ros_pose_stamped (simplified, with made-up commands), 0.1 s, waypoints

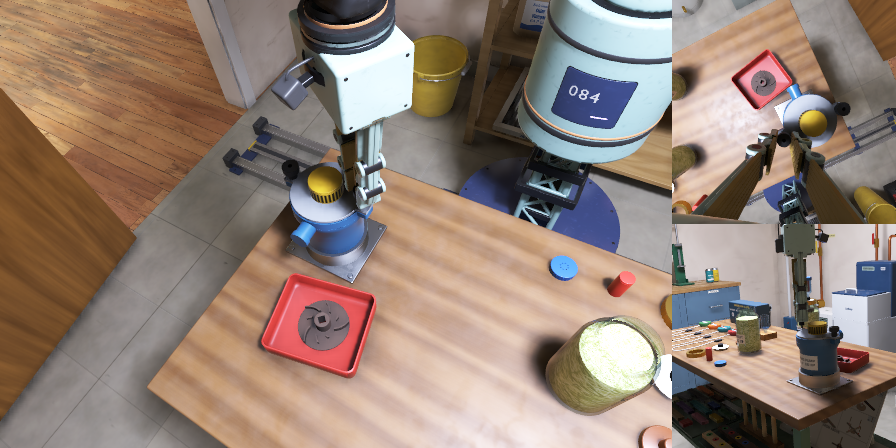R 630 -233 997, 0 0 -100, -56 -83 0, 25. Camera 955 -18 1481, -43 -36 -83, -51 85 -11
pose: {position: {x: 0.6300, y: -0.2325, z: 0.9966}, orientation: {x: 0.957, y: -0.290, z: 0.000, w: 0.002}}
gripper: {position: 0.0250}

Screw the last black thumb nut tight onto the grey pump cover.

pose: {position: {x: 0.6303, y: -0.2328, z: 0.9892}, orientation: {x: 0.957, y: -0.290, z: 0.000, w: 0.002}}
gripper: {position: 0.0005}
